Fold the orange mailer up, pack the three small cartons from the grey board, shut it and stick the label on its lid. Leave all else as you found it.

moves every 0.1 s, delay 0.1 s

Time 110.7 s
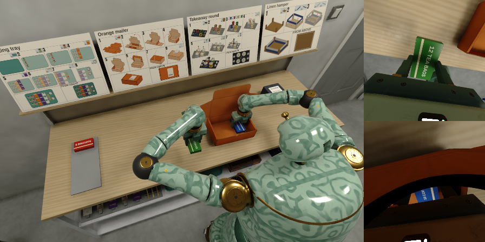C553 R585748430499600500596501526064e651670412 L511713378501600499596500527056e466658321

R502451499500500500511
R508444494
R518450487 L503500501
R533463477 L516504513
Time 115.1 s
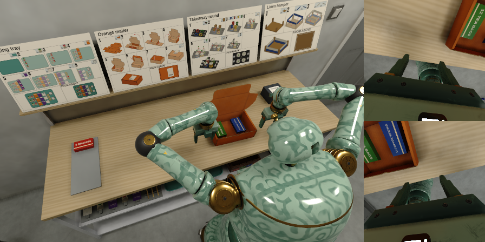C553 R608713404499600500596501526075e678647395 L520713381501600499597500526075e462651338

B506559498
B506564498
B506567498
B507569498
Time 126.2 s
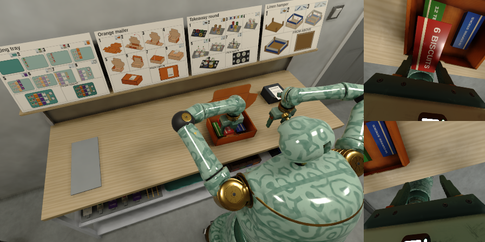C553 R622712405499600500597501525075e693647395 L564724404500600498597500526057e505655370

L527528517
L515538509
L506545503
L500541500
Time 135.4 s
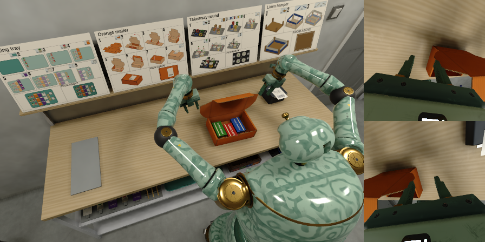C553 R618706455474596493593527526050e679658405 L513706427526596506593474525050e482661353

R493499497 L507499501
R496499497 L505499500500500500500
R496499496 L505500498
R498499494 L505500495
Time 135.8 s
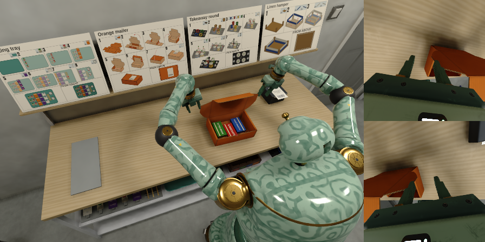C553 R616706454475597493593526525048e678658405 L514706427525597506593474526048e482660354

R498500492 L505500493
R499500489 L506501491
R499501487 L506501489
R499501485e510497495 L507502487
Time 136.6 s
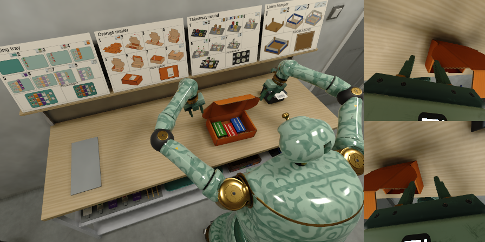C553 R617706445475597494593526525049e686657402 L519707419525597507593474526049e477660348

R492502483 L514502489
R490502485500498500500 L515502491500502500500
R488502488501495500500 L516502494501505500500
R486501492502490501500 L516501498503510500500
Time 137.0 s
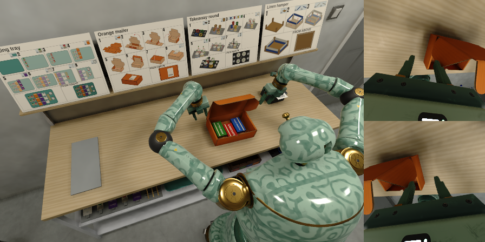C553 R614707438475597493593526527049e686656402 L524707415525597507594474524049e477660347

R485501495504483501500 L515501502504516501500
R485500499506474502500 L513500507506526502500
R485499504508467502500 L511499510509533502500
R486499507510462503500 L509499512510538502500
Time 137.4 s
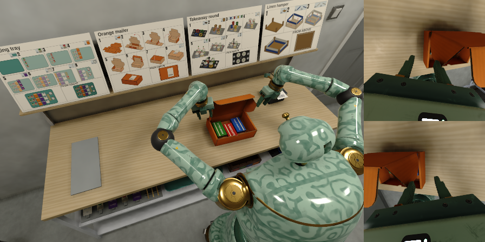C553 R608707437475596493580525554050e682658404 L530708416525597506597475494049e480662352

R486499508511459503500 L508499513511541502500
R487498508511459503500 L508498513511541502500
R487498508511458503500 L509498513511541502500
R486497506512458503500 L509497512512542503500
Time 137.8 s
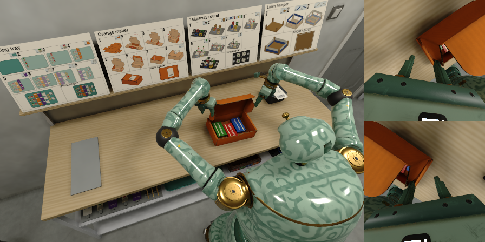C553 R602706440474596492535517592050e676664407 L533707422526596506577483439049e484667357

R486497504512459503500 L510497511512542503500
R486496502511461502500 L511496509511539502500
R488497500510463502500 L511497506510536502500
R491500495509468502500 L510500499509532502500
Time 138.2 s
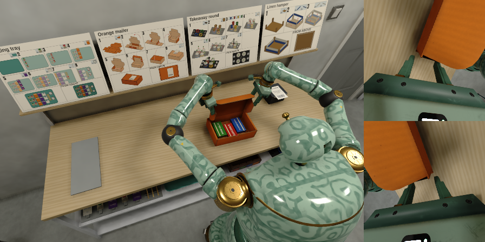C553 R597705442475596493477501597050e670668409 L537706426526596506530498404050e489671362

R494503490508473502500 L509503493508527502500
R496505487506479502500 L508505490506521501500
R498507486504484501500 L506507489505515501500
R500509486505490501500 L506510488506509501500
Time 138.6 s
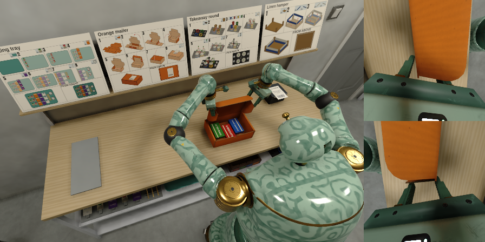C553 R595707438475596493444491582050e670672409 L541707424525597506493508401050e488675362

R502511485507495502500 L505511486508504502500
R503513485511500503500e523510494 L504513485511500503500
R504514486514503504500 L503514486513497503500
R504514487515504504500 L502516486514496503500
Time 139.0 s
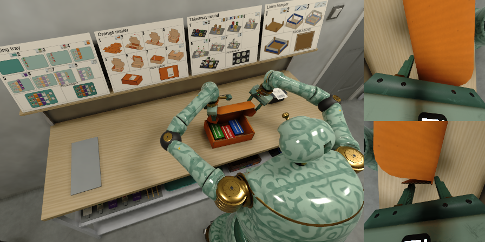C553 R596712433472596505440478577050e679676408 L543712419522596518487521403051e483680357

R504514488514504504500 L501516487514496504500
R504515490511502502500 L500517489511497503500
R503513493506500501500 L499516492505500502500
R504511494498496501500 L498515492497505499500
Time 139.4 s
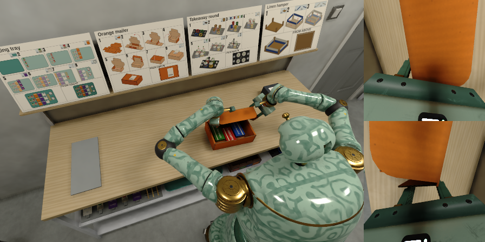C553 R598717428468592524444461574051e685681405 L543717414516591537490539409052e478685351

R505509494490492501500 L498514492491508496500
R504507496486491499500 L498516492485509495496
R502506496485492498500 L499518492482509496504
R501505497484493497500 L500520492478508497504
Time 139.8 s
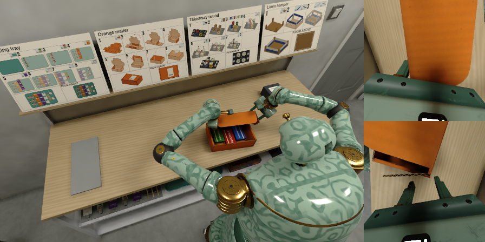C553 R600721426466594508437471572050e686683405 L543718412525592529483534407054e477686349

R501504497484494496500 L500522491477508498500
R499500501501501500500 L499501501501500500500
R499499503
hold
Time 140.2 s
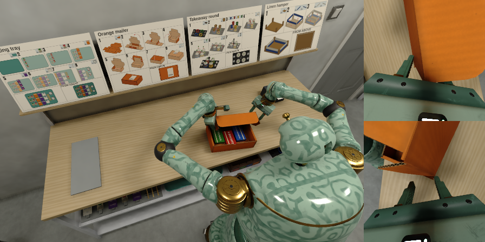C553 R600723426468595498434479572050e685683405 L542717412530593521481528406049e477686350

hold
hold
hold
L500500500
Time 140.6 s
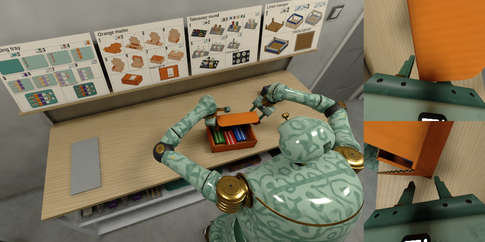C553 R600722426468595499434478572050e685683405 L542717412529593522480528406049e477686350

R504498503 L497498500
R508495507 L492496500
R509493508500501500500 L487494502
R507492507499502500500 L484493504
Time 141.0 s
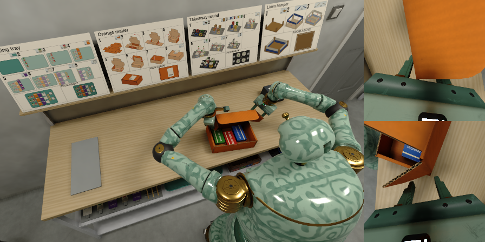C553 R602721428468595499435478572050e686682405 L539716412529593522481528406049e476685349

R506489506498506499500 L483493507
R505487504497509498500 L483492509
R503487503496511498500 L484491510
R502487503495511498500 L485490512500499501500
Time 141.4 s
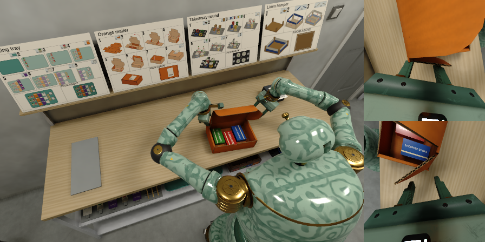C553 R604716430469595499443483580050e686678405 L532713415529593522481528406048e475683347

R503486503495511498500 L489491510496496501500
R503485502496511498500 L492491506491493501500
R503486502496511498500 L494491504489492501500
R502486502496511498500 L494491504489491501500
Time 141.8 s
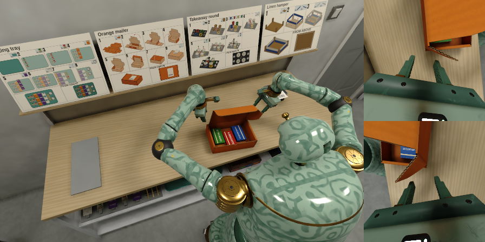C553 R605710431472596497456490589050e685672405 L528709419527595514488518402048e478678351

R502486503496511498500 L495491504489491501500
R502487502496510498500 L495491504490492501500
R502491501497506499500 L497494502494495501500
R501497500499502500500
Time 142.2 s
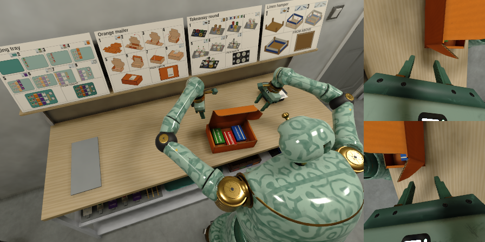C553 R606705433474596496468496595050e683668405 L526706420526597504499504400048e481672355

hold
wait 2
R500499501 L500500501 B499500500
R499499503 L499500502 B497501499
R498499504 L498499503 B495501498
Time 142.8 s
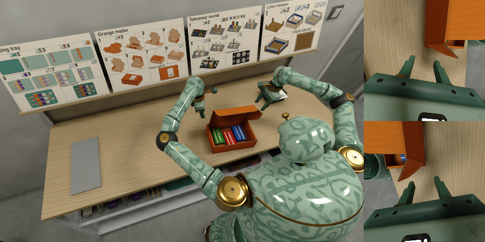C553 R606705433474596496469496595050e683668405 L526706420525597504499504400048e482672355

R496499505 L497499504500499500500 B493501497
R496500508500499500500 L497499506 B492501496
R495500510 L495500508 B490502495
R494499512500499500500 L494499509500499500500 B488503495
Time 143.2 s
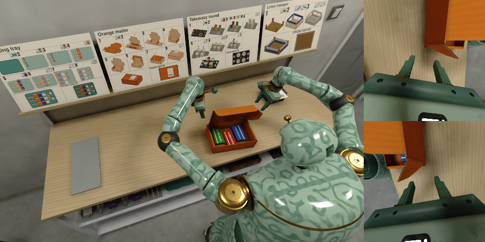C553 R606705433474596495469496595050e682668402 L526706421525597503499504400048e484672354

R493499513 L494499509 B486503495
R493499514501499500500 L494499510500499500500 B485502494
R493500515501498500500 L494500511500498500500 B485503493
R493499515 L494499512 B484503493
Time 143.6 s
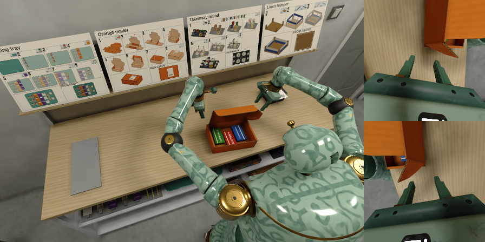C553 R606705433474596495468496595050e678668396 L526706420526597503499503400048e488672353

R492499515500499500500 L492499512 B484503493
R492499515 L493499511501498500500 B484503494
R493500516501499500500 L494500512 B484503493
R492500516501499500500 L492500512 B484503493
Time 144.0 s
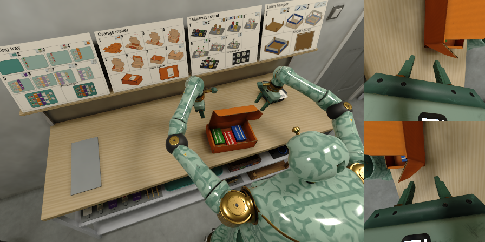C553 R606705433474596495469496595050e673668390 L525706420526597503499504400048e493671351

R493499514501498500500 L494499511500499501500 B485503494
R494499513 L494499510500498500500 B486503494
R494499512 L495500509 B487502495
R495500511500500500500 L495499508 B488502495
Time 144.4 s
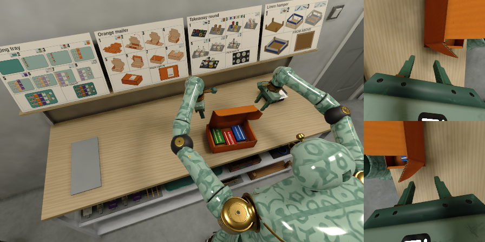C553 R606705432474596496469496595050e667668384 L525706420526597503499503400048e498671349

R496499509500499500500 L496499507501499501500 B490502496
R496499507 L497499505 B492502497
R496499505 L497500504500499500500 B494501498
R498500503 L498499503 B496500498
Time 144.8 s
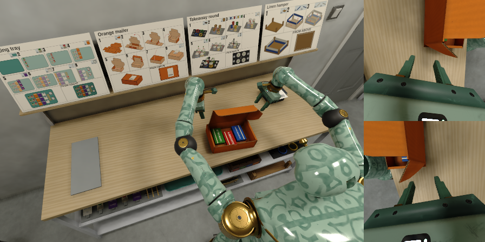C553 R605705432474596495469496595050e663667380 L525706419525597503499504400048e501670348

hold
hold
R500499500
hold
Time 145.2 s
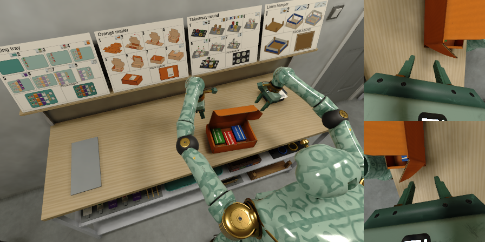C553 R606705432474596496469496595050e663667379 L525706420526597503499504400048e502670348

hold
hold
R496500493501498500500 L504500491
R491501487501496500500 L509501483501500500500
R488502485501495500500 L512501482502502500500
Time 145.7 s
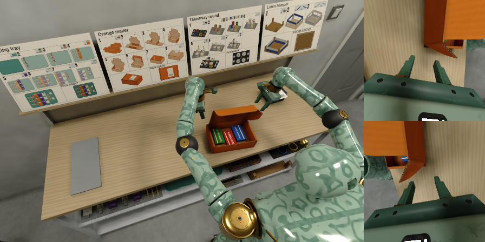C553 R605705431474596496467495594050e664668379 L527706418525597503499504400048e498671346

R488501487501495500500 L514501487502504500500
R487501488501494501500 L516501492501506500500
R486501489502493501500 L516500495501507500500
R485500491502493500500 L516499496501507500500
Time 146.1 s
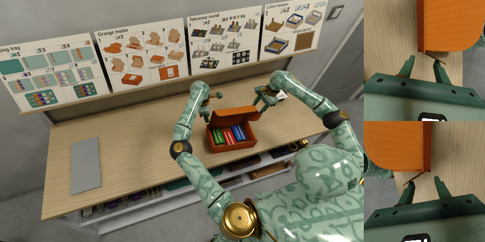C553 R600706425474596495460493591050e664669379 L533707413525597504493506400049e497672345

R485499493502493500500 L514499497502507500500
R487499494502493501500 L513500498502507499500
R489500495502494501500 L511500499502506499500
R493500497501496501500 L507500500501504500500
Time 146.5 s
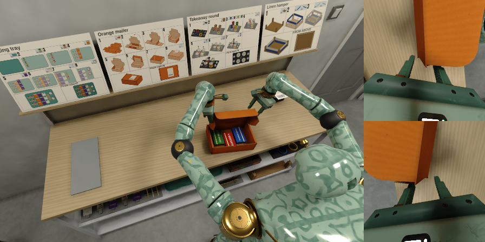C553 R594706423474596496450490586050e661669379 L538707413526596504483509402049e498673346

L503500500
hold
hold
hold
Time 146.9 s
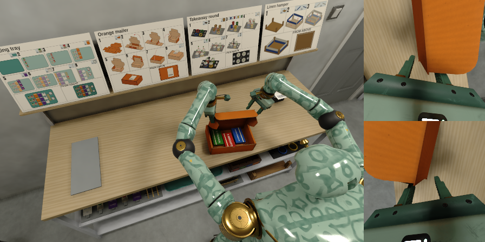C553 R593706422474596496448490585050e661670380 L539707413526597504480509402049e499673346

R499500497500502500500 L500500498500501500500
R499501494500502500491 L500501497500503500496
R500502492500502500500 L500501496500503500500
R500502492500503501482 L500501496501503499494
R500502492500503501500 L500501496501503499500
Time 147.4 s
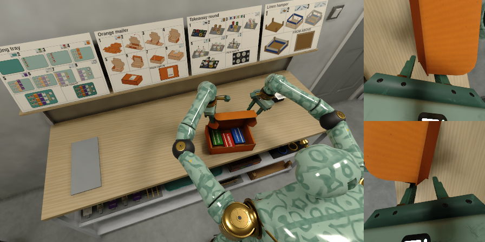C553 R593707420474597496450490586033e663670379 L539707412526597503477509403040e498674346

R500502493 L499501496500503500500
R500501495500501500500 L500500498500502500500
hold
hold
